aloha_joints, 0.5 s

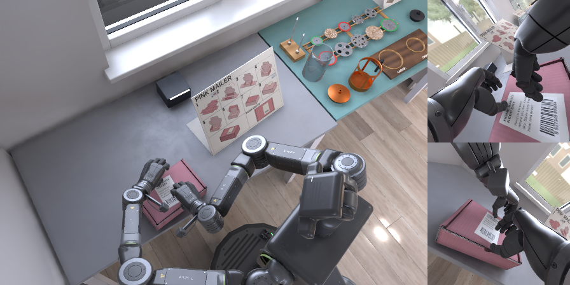R joints 63 -8 -90 95 7 -111 100, 420 129 112, 30 -3 -95, 93 -21 30, 34, tips 15 22 124, 21 71 126, 4 72 125, -13 72 122, -28 74 109. L joints 90 41 -117 82 -6 27 85, 537 95 103, 13 -39 -91, -30 86 -41, 35, tips 15 -22 124, 21 -72 125, 4 -72 126, -12 -73 122, -27 -75 109. Torso joints 300. Base. Camera 95 399 1428, 26 -36 -89, -75 -66 5
[1.573, 0.708, -2.044, 1.426, -0.112, 0.466, 1.475, 0.37, 0.015, -0.022, 0.124, 0.021, -0.072, 0.125, 0.004, -0.072, 0.126, -0.012, -0.073, 0.122, -0.027, -0.075, 0.109, 1.098, -0.132, -1.571, 1.662, 0.123, -1.938, 1.751, 0.36, 0.015, 0.022, 0.124, 0.021, 0.071, 0.126, 0.004, 0.072, 0.125, -0.013, 0.072, 0.122, -0.028, 0.074, 0.109, 0.300, 0.000, 0.000, 0.000]

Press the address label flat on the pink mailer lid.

[1.558, 0.709, -2.036, 1.422, -0.110, 0.468, 1.464, 0.41, 0.015, -0.019, 0.125, 0.021, -0.072, 0.125, 0.004, -0.072, 0.126, -0.012, -0.073, 0.122, -0.027, -0.075, 0.109, 1.082, -0.104, -1.578, 1.628, 0.098, -1.883, 1.759, 0.36, 0.015, 0.022, 0.124, 0.021, 0.072, 0.125, 0.004, 0.071, 0.125, -0.013, 0.072, 0.122, -0.027, 0.075, 0.109, 0.300, 0.000, 0.000, 0.000]
